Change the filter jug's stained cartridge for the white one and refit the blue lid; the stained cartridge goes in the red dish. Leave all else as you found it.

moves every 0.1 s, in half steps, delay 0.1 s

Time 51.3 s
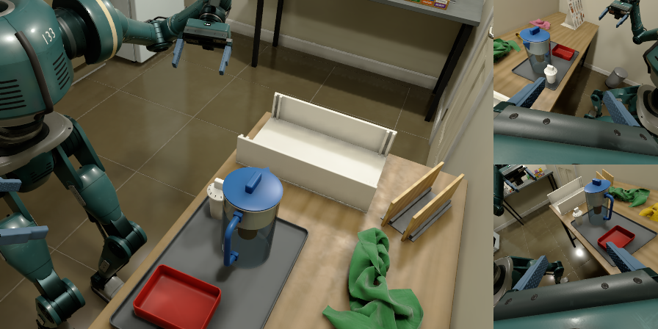C542 R420635369563552558565505424110e328656344 L478632485485548414402502518110e437653565

hold
B502500505
B507499519
B514498537
B520497553
B523496563
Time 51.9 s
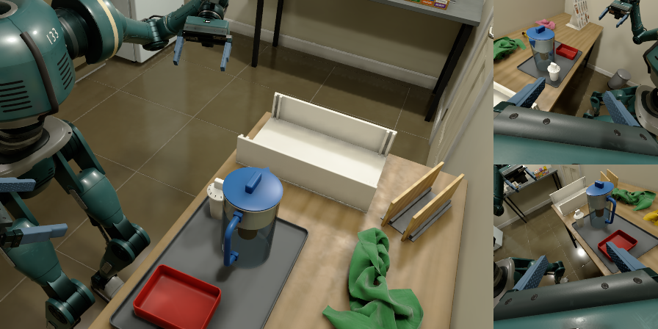C542 R429635370559552562570505429110e336656340 L478632490491548413401502511110e434653567

B524496567
B524497564
B521497556
B515498542
B508499524
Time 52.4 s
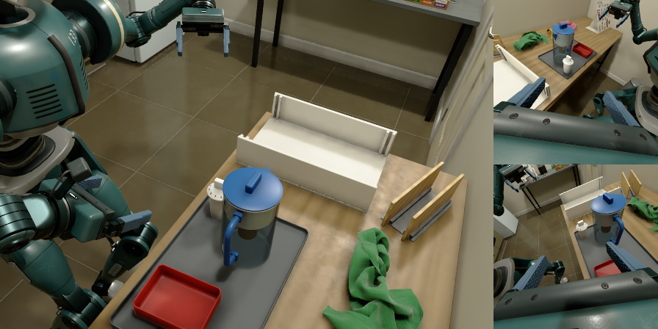C542 R458636378544552573584505446110e374656328 L479632506511548413401502489110e418653571

hold
hold
hold
hold
hold
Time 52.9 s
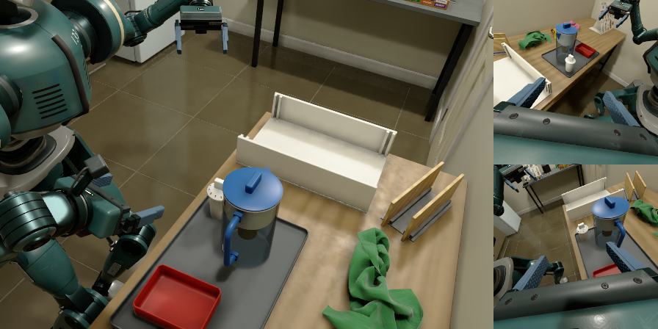C542 R460635379542552574585505448110e381656327 L478632508513548413401502487110e415653572

R515498490498514500460 L516508460488508501460
R530496481498528502460 L533516418474516501500
R538498478498534502460 L541518397468520501500
R538498478496536502460 L541514395468520501500
R534496478496532502500 L538510405476516501500
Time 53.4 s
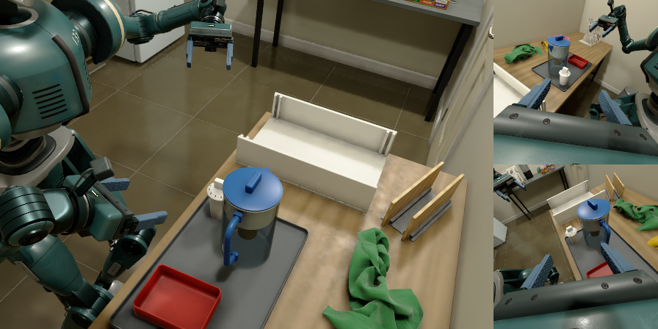C542 R466635376555553565574505433086e380655326 L485635491501532405400500498086e421651572

R530496479498528502500 L537508416482514500500
R528496481498526502500 L534506422490512499500e578496476
R526496483498526502500 L532506426502512498500e584522455
R524496483498526500500 L532504426510512495500e587540434
R526498481498528500500 L536504420513514495500e594538418
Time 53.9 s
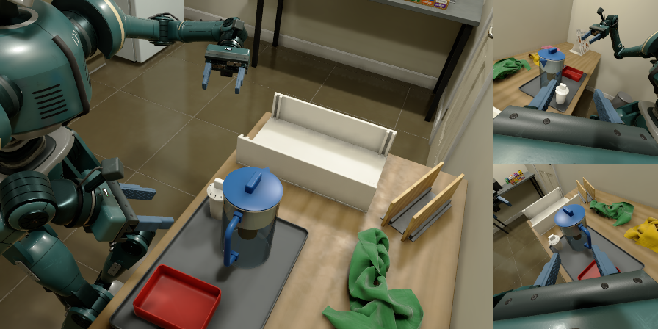C542 R474634371568556548555505416060e381651324 L494636470489524404401500512070e441649567

R530498479496532502500 L540504407516514496500e601522409
R534498478496534504500 L544504401518516496500
R536496476496534502500 L545502397517516494500
R533496474496534502500 L545498397515514494500
R531496474496534502500 L545496397515514494500
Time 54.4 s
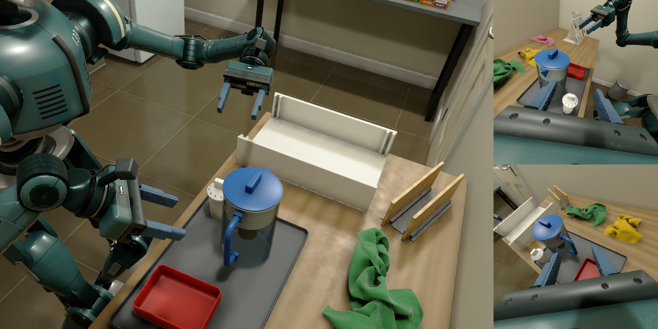C542 R482633365577558525528503404060e387648323 L505637445477538410403502526070e466653543

R532496476498536502500 L545494399516514496500
R532496476498536502500 L548494400516514496500
R531496474496534502500 L548492400515514494500
R531496474496534502500 L548490400515514494500
R524498481496528502500 L539492417512510497500
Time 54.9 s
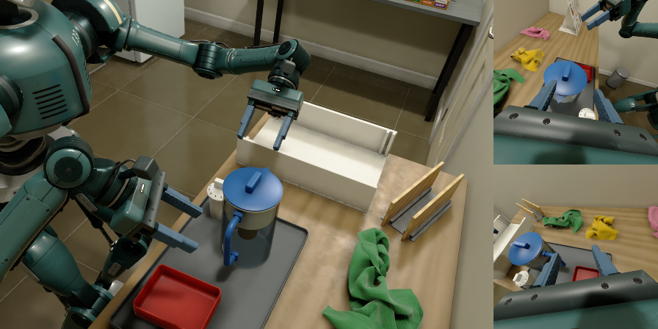C542 R490632358580560498497501400060e398647325 L516635419467551421408501539070e483641512

R513498491498516500500 L521496453508506497500
R504498498500506500500 L508498485
R500498500500502500500
L502502500
hold
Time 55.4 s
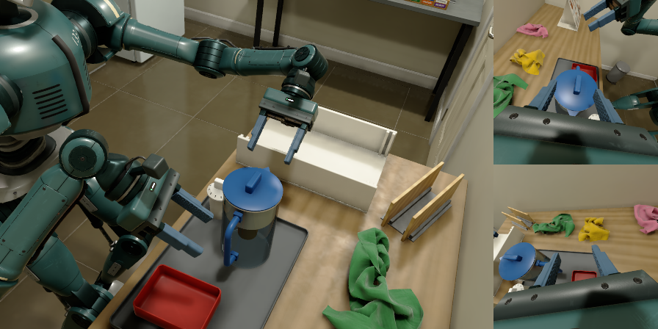C542 R493632356579561489486500401060e404646326 L520634410464555425410500543070e486631496

hold
L484516482500500500461
L470532465
L467542457
L474540463
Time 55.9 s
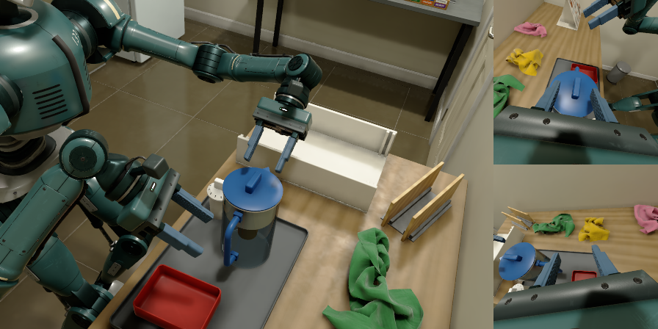C542 R493632356579561489486500401060e404646326 L517639406464555425410500543053e485634496

L483532472
L492520483498498500460
L495510490
L498504496500500500500
L500502500
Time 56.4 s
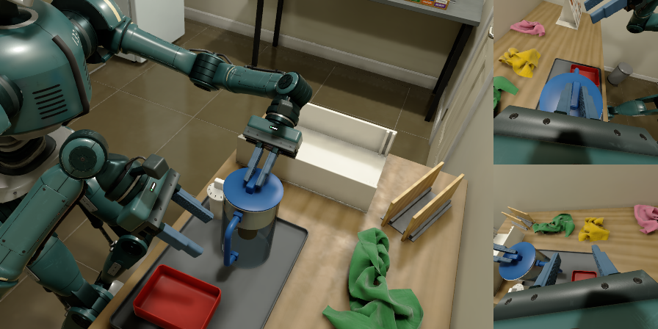C542 R493632356579561489486500401060e404646326 L513645400465555424409500542016e484639494

hold
hold
R513508529503506510488 L502470504
R527514560506510519500 L505440512
R535514579507512525500e601474545 L516430537
R533514579507512525500e589456539 L527448565
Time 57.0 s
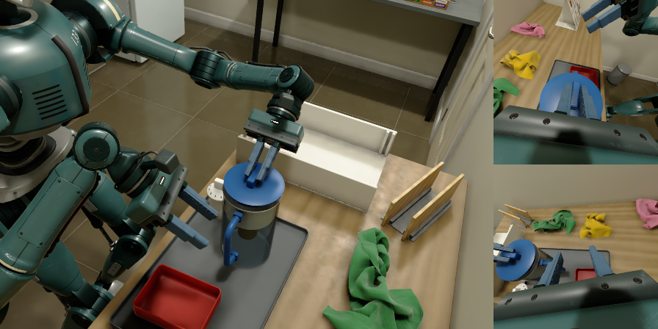C542 R496633362574566488482501402048e413646330 L514639401465555424409500542016e485636493

R530514575507512523500e576446536 L535472587
R530516575507512525500e573444540 L541488598
R530514575507512525500e569442547 L541498602
R530514575507512523500e562446550 L539498602
R528514575507514523500e556444552 L539498602
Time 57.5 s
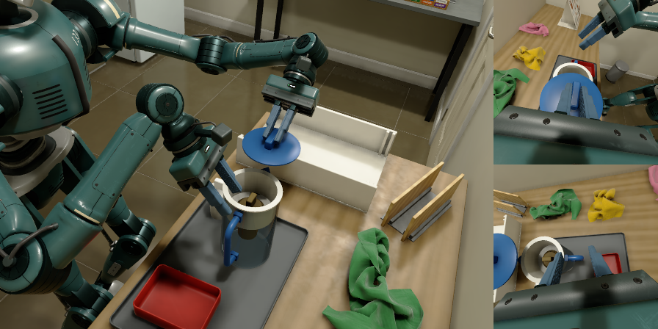C542 R504638381555582485471502404048e434633341 L523632423465555424409500542016e486632505

R528514573509512523500e553446559 L541498600
R530514575509512523500e547444561 L541496602
R528512571506512521500e541448564 L538496594
R517508548504508516500e527462543 L525500564
R509504523e512480521 L511500531
